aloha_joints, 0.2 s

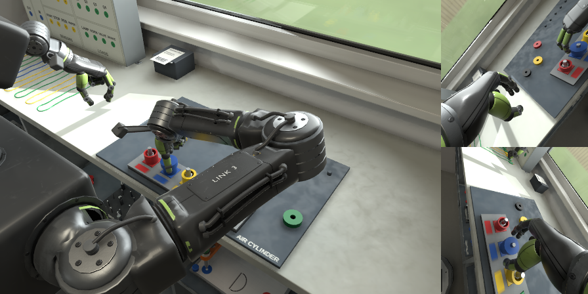R joints 98 20 -105 115 60 -54 61, 402 63 73, -1 -1 -100, 68 74 -2, 58, tips 15 10 124, 24 83 125, 7 83 125, -10 40 66, -22 39 59. L joints 77 86 -66 125 84 -65 21, 408 320 159, -1 0 -100, -94 34 1, 31, tips 15 -24 124, 24 -70 125, 6 -70 125, -10 -40 66, -21 -39 60. Torso joints 397. Base. Camera -62 -485 709, 59 48 -65, 61 -79 -2
[1.350, 1.506, -1.152, 2.181, 1.464, -1.142, 0.362, 0.32, 0.015, -0.024, 0.124, 0.024, -0.070, 0.125, 0.006, -0.070, 0.125, -0.010, -0.040, 0.066, -0.021, -0.039, 0.060, 1.706, 0.344, -1.827, 2.005, 1.040, -0.944, 1.059, 0.61, 0.015, 0.010, 0.124, 0.024, 0.083, 0.125, 0.007, 0.083, 0.125, -0.010, 0.040, 0.066, -0.022, 0.039, 0.059, 0.397, 0.000, 0.000, 0.000]

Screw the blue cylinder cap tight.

[1.348, 1.507, -1.155, 2.181, 1.462, -1.137, 0.361, 0.32, 0.015, -0.024, 0.124, 0.024, -0.070, 0.125, 0.006, -0.070, 0.125, -0.010, -0.040, 0.066, -0.021, -0.039, 0.059, 1.737, 0.378, -1.877, 1.930, 1.294, -0.716, 0.578, 0.61, 0.015, 0.009, 0.124, 0.024, 0.084, 0.125, 0.007, 0.084, 0.125, -0.010, 0.040, 0.066, -0.021, 0.039, 0.059, 0.398, 0.000, 0.000, 0.000]
